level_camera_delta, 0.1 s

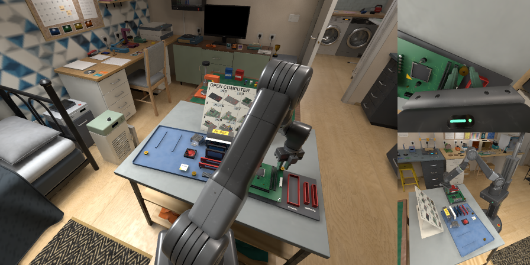R 404 695 548, 0 100 0, 99 0 13, 28. Base. Camera 744, 0 65 76, 100 0 0

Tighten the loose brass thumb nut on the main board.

R500500500500445500500 B500500500
